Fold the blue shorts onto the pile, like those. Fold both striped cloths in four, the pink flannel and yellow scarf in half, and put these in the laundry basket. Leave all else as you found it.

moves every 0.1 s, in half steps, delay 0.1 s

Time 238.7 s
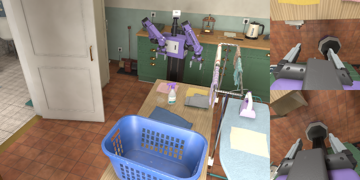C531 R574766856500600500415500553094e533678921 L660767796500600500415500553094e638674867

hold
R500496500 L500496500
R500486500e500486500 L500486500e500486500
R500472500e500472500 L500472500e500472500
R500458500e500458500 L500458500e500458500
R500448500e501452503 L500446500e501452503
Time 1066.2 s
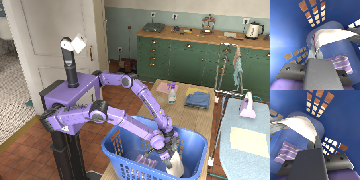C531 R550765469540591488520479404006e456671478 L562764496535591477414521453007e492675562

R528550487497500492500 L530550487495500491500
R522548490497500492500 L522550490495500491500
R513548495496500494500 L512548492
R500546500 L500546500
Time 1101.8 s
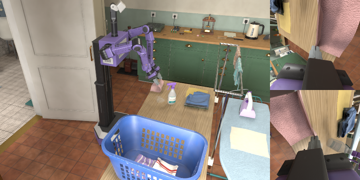C531 R556785741558578478574438474002e504670713 L568788776558579479426562527003e531662798

R466522513492500474500e512562497 L473520512492500474500e520558494
R468528512492500479500e511570494 L475524511492500479500e520562496
R473530512493500481500e508574493 L479524508493500481500e517562497
R475532511494500484500e506568501 L481524507492498483500e513560495
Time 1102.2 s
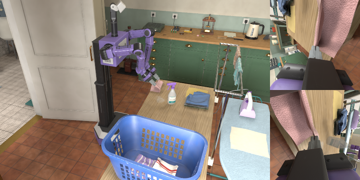C531 R549790744571566475562425478002e507685712 L561792778570566474438575523003e536674797

R479534508494500484500e502568501 L484524506494498484500e511558496
R482534505495500487500e498568495 L487524505495500487500e505554494
R488524503e497552492 L492516503498500490500e503536495
hold
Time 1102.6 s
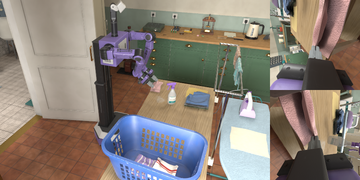C531 R545796745576558472555419480002e507696711 L559797780576558472445581520003e537684797

R498502499 L500502500
hold
hold
R492504503499500497500 L495504502e503508503
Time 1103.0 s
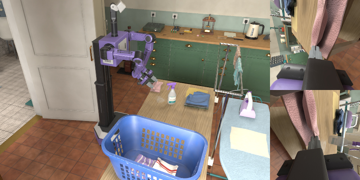C531 R545796745577558472554418480002e507697711 L558797780577557472446582520003e537684796

R485510504 L489508504499500497500e506520507
R480514506497500497500 L484512506497500497500e507524508
R481514507497500497500 L486512507e503528503
R483516508498500495500e497528503 L487514505497500497500e504528506
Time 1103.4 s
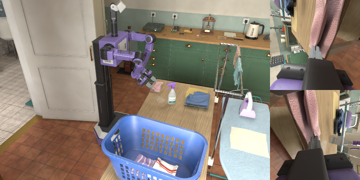C531 R542798746578556472553417481002e507700713 L556799780578556472447583519003e539688798

R486516507e495534497 L489514504500500496500e504528506
R490512502 L492510503
R496506500
hold
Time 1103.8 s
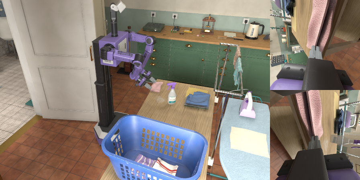C531 R540801747579555472552416481002e506704712 L555801781578555471448583519003e539691799

hold
hold
L500500500
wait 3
R503496499500500500510 L502496501498500499510
R505494498500500500522 L504494500498500499521
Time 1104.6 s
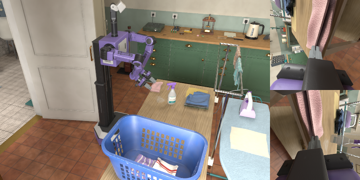C531 R540801747579555472552416481012e506704712 L555801781578555471448584519011e539691799

R503490499 L504490500
R500488500500500500512 L500492500502500501513
R493484506 L490486502
R484484510499502502508 L478490505501500503509
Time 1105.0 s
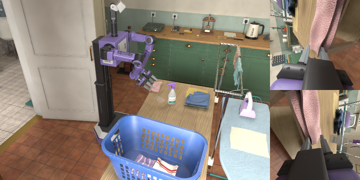C531 R540799747579555472552416481036e506703712 L555799781579555471449584519036e539690799

R477488516501502503500 L467490509501500503500
R475494517501500503506 L460494510502500505505e497500497
R477498516501500503500 L463496509e500504500
R483500512501500503500 L471500506e506508507
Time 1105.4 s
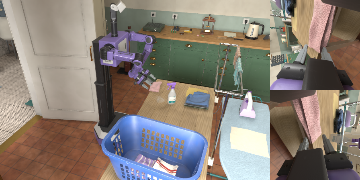C531 R535797750578556472553417481050e506702713 L548797783577557472447582520050e538689797

R492500507501500503500
hold
L500500500
R500500500
hold
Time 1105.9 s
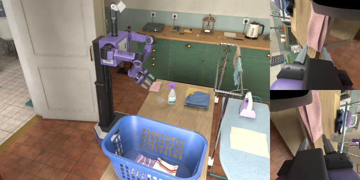C531 R534797751577557472554418480050e506702713 L546797783577557472446582520050e539690798

R500502500500500500503 L500502500500500500503
R500514500 L500512500
R501526498500500500503e497524503 L501526498500500500504
R502534496 L502532496
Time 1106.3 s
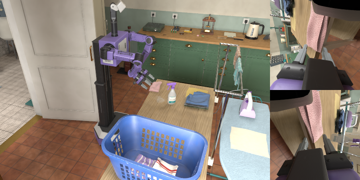C531 R534799751577557472554418480056e506704714 L546799783577557472446582520057e539692798

R505534494 L504534495
R511530494 L510530493
R517526492 L515528491
R525522489 L523524489
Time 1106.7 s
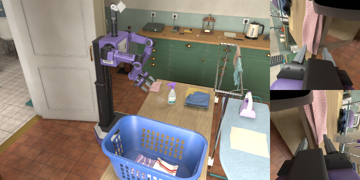C531 R537805750577557472554418480056e505708715 L548805782577557472447582520057e538697798

R526520488500500500503 L526520488
R521518492e495516491 L519518491
R511518496e493522486 L509516495
R500512500e492522483 L500512500
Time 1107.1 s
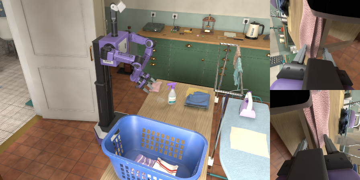C531 R540809748577557472554418480059e505709714 L551809780577557472447582520057e539699799

R493506501e493518486
R488502503e495512491 L495502502
R487500505501500498496e497510497 L495502502500500500500
R492494503498500490500e496514505 L497494501497500492500
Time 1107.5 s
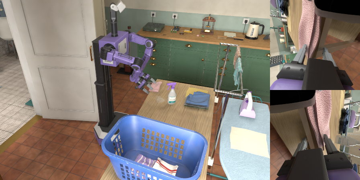C531 R539810749577557472553418481059e504713712 L551809780578556472447583519058e539700799

R500488500493500481496 L500488500493500481497e491524491
R503488497490500473500 L501488498490500473500e488538492
R505490498487500470500 L502492501489500471500e485548493
R504492500488500468500 L502494501490500469500e480552491
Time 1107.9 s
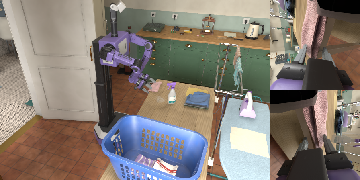C531 R539808748585543469540410485053e502718714 L551808780585543469459590515055e536706797

R504494502489500471496 L500496500490500469500e479552493
R502496501489500471500 L499496497489500471500e478550494
R501498498490500473500 L500498500489500475497e479546497
L500500500492500483500
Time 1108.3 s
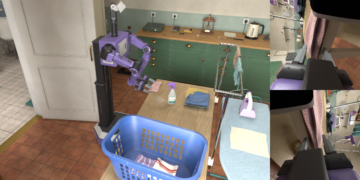C531 R540807748591524466523403492049e498727717 L551807780591525467477597508053e532716796

R500498500497498492500 L500500500
hold
hold
hold
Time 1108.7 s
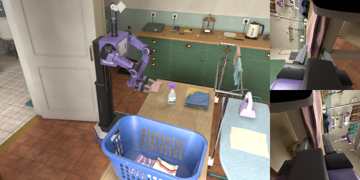C531 R540807748592520467519402493049e497728717 L551807780592521466480598507052e531717795

hold
R500494500498502495489 L497494501498500495492e499504502
R497488501497502492482 L497488501498500490483e495508497
R496486500498500490500 L492486503496500489500
R493490501497500492493 L490488502497500492491
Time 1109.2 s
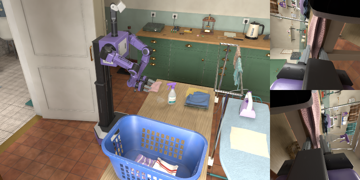C531 R539805749593516466515401494031e497729717 L551805780593516466485599506035e530718795

R496492500 L489490504
R497492501500500500494 L492492503500500500494
R500494500501500503500 L497494503501500503500
R502496501502500505496 L502496501502500505496
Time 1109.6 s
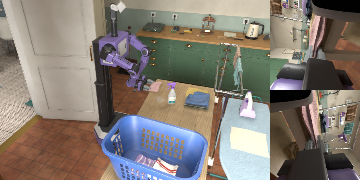C531 R539804749593515466514401495018e496730716 L549804781593515466486599505020e529718793

R502500501502500505500 L505498498502500505500
R502502501502500505485 L509500495502500505485
R500504500502500505500 L506504496502500505500
R500506500502500505500 L503506499502500505500
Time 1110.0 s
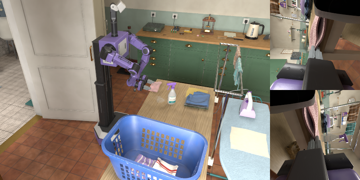C531 R539804749592519466517402494005e498728716 L550804780592519466482598506005e532716795

R500506500
L500504500501500503500
L500504500
R500502500501500503500
hold
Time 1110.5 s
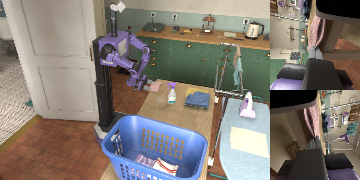C531 R539804749592520466518402493005e498727716 L550804780592520467481598507005e532716795

hold
hold
hold
Le492496488
Le486494478
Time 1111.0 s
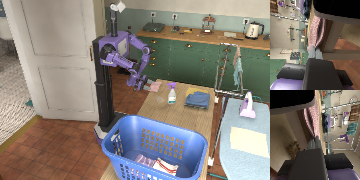C531 R539804749592520466519402493005e498727716 L550804780592520466481598507005e531716794

R501494498503500508500 L502494501505500509500e497476483
R503478499506500516500 L502478501507500519500
R503466499509502524500 L504468500511500525500
R504466500510504527500 L508466497510504527500
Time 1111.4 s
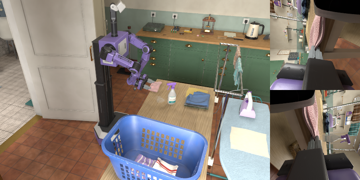C531 R539801749590529467527404490004e501721714 L551801780590529467473596510005e534708794

R505468498510506527500 L511468496510506527500
R508472497510508527500 L513472495510508527500
R508476497512508527500 L517476492511508525500
R508478497512508527500 L519480491511510525500
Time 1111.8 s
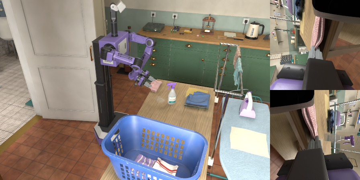C531 R540796748583543466540410484004e504712710 L553796780583544466460590517005e540697800

R508480497511510525500e504464473 L522480490511512525500
R508482497512516521500 L524482491511516523500
R508484497513518519500 L525482489512518521500e514440561
R508484497513520519500 L526484486512520521500
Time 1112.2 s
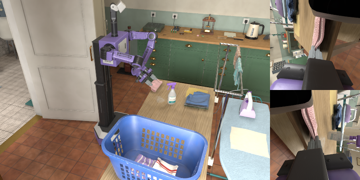C531 R542792748571559463552420472004e505704705 L557792778572559463448581528005e545681813

R508484497512520521500 L527484484512520521500
R508484497512522521500 L530486483512520521500
R508484497512520521500 L530486483512520521500
R510484498515520520500 L530484483513522519500
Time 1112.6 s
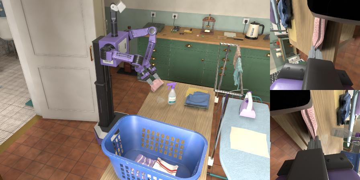C531 R543789747557571459558430459004e505701702 L563789775558571460442571541005e545671821

R511484496516520518500 L531484481515522520500
R510486498518522519500e494498480 L531484481518522519500
R511484496518522519500 L532484479519520520500
R512484497518520519500 L531482481519520520500
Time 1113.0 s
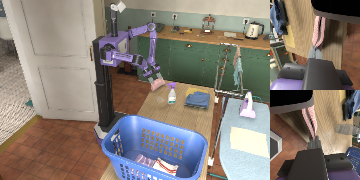C531 R545786747542581461559442444004e504699698 L569786771543581461441559556005e542663822

R512482497518518517500 L526482481519520520500
R512480497520516518500 L523480484519518520500
R513474495521512521500 L518476484521512521500
R514470493523508522500e483498459 L516470485523506522500
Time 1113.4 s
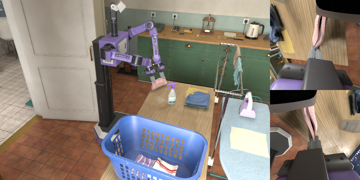C531 R548782746528590467559457432004e502697694 L574782768528590467441543568005e537657815

R511466490526504521500 L513466486525502522500
R510464487528500521500 L509462489528502521500
R509456486526498521500 L507456490528500521500
R506450487523494522500 L502450490526496521500
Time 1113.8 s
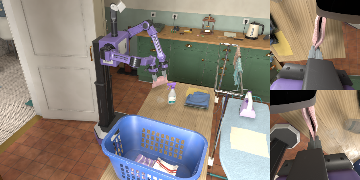C531 R550775744515597483563477426004e499696686 L576775765515597482437524574005e527653801

R500436485519488520500e480482462 L493436492521488521500e460480468
R494422480517480516500e478476461 L480420495517480516500e464464497
R490408473514474513500e475468460 L469406497513474515500e467450520
R489398471512470512500e475462464 L461400499512470512500e469444534
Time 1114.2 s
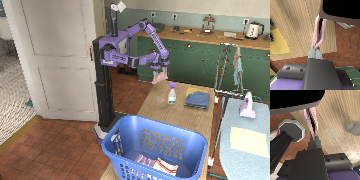C531 R550761740506600495572492431004e495692679 L573761764506600494428508569005e520646798

R488404473508474510500e478464472 L459404499510470511500e472448538
R489418475507482510500e481466478 L461418499507468510500e472456531
R492444483504490506500e488476488 L470444499505476509500e479472521
L483472499502486505500e491486511
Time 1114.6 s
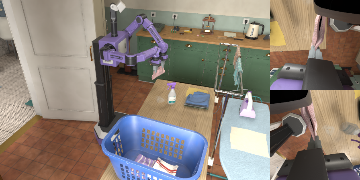C531 R548747736501600500580499440004e491687674 L567747764501600499417502555005e515639803

R499492497
hold
hold
R500500500500498500500
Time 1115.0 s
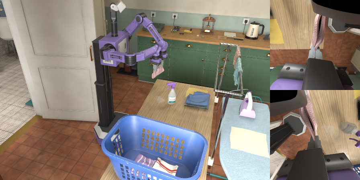C531 R548744735500600500581500441004e490685674 L566745764500600500415500552005e514637805

hold
hold
R495482496500502500500 L488482497500486500500
R490464489500504500500 L478464496500474500500e473478510
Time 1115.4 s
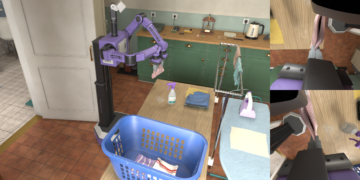C531 R548744735500600500581500441004e490684673 L565744763500600500414500551005e513637805

R485454484502504501500 L468454494500468500500e470474517
R480456486502506501500 L466454493499468502500e477476522
R481458489 L466458493499468502500e477478520
R481460489499506502500 L469460495499468502500e475478517
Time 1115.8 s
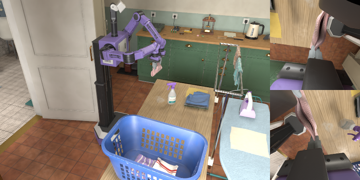C531 R544735732501600501579500438004e487679670 L559735762500600499405500532005e508632808

R482462492501506503500 L469464495499468502500e475480517
R479462493502506501500 L471462496499468502500e476482520
R478460496502506501500 L469460497499468502500e472482518
R478458501500506500500 L467458500500468500500e471480520
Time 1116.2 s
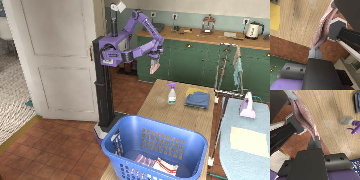C531 R541728731501600501576500436004e483675668 L554728761499600499401500512005e503628812

R479456503500508500500 L466456502500470500500e471480524
R480452506502512501500 L467452505499470502500e470480528
R477448507502518501500 L468448507499470502500e473482534
R473446510502524501500 L467446509501470503500e472482538
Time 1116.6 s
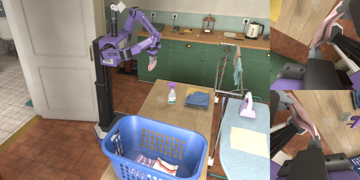C531 R537719732501600502572501430004e481669668 L547719762500600498400499492005e497624817

R468444512502528501500 L465444510501470503500e477482545
R466440513502530501500 L463440509499470502500e484484554
R462436516501530503500 L462436511499470502500e502490572
R460436519501530503500 L461436513499472502500e517498583
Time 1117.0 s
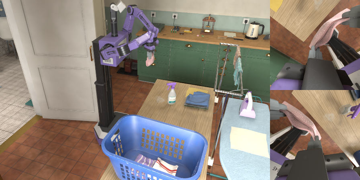C531 R531710734501600503560501420004e477663668 L541710763499600498403499476005e494622824

R460434521502528501500 L463434514499472502500e525504584
R461438522502526501500 L465438515499472502500e524506573
R474456514502518501500 L476458509501480503500e515504544
L488480503502490501500e507502519
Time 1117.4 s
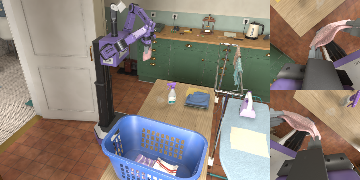C531 R524697738502600503544502410004e471653670 L534697766499600496409498459005e498622841

hold
hold
hold
R500500500498502499500
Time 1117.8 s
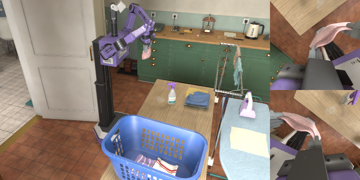C531 R523697738501600504543503410004e471652670 L534696766499600497409498458005e498622841

hold
L498500504
R500500500500502500500
L499502502
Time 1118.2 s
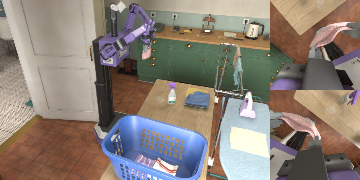C531 R523697738502600503543502410004e471652671 L533696766499600497409498458005e498622841

hold
hold
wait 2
B500500497
B500500491
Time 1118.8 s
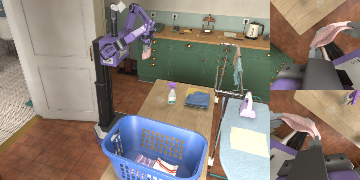C531 R523697738502600503543502410005e471652670 L533697766499600497409498458005e498622841

B500500483
B500500475
R497500497 L499498497 B501500468
B501500462
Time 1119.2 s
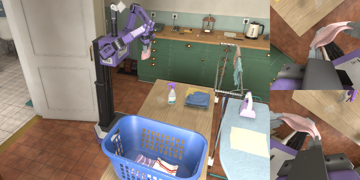C531 R521697733502600503537502407004e463652668 L532697761499600497407498463005e502622837

L499500497 B500500456
B500500450
B501500444
B501500439
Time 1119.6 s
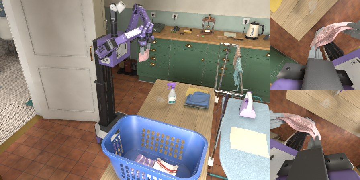C531 R513697722502600503524502403004e446652666 L528697748498600497403498476005e509622827

R499500497 B501500435
B501500431
B501500427
L498500499500502500500 B501500423
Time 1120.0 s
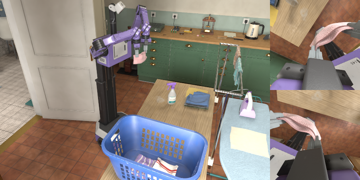C531 R500697708503600503504503400004e422652667 L520697730498600498400498496005e517622811

R497498501500502500500 B501500420
B501500418
B500500417
B501500416
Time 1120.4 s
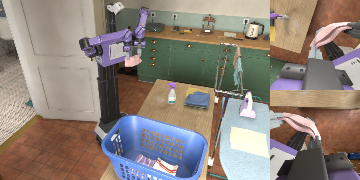C531 R482697697503600502483503402004e401652672 L507697714497600498402497517005e521622796

B501500415
B501500415
B501500416
B501500418
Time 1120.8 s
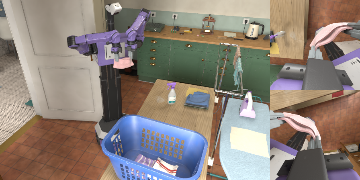C531 R457697688504600501456503410004e368652689 L485697698497600499410497544005e521622769

B501500420
B501500422
B501500426
B501500430
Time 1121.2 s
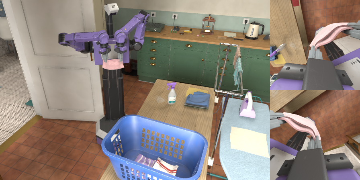C531 R434697687504600500436503424004e348652708 L463697689497600500424498565005e516622750

R500500500 B501500434
B501500438
B500500443
B500500449
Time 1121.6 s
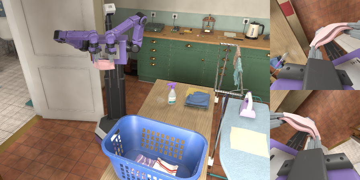C531 R415697689504600500422503438004e336652727 L445697686497600501438498578005e509622736

L504498502 B501500455
B501500462
R503500499 B500500468
L503502499500500500500 B500500475
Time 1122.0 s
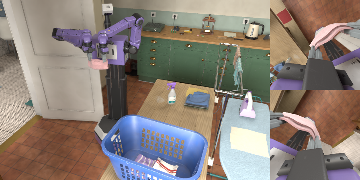C531 R404697693504600499415503447004e331652737 L433696686497600501447498585005e504622730

B500500481
L504500502 B500500489
B501500495
B503500500
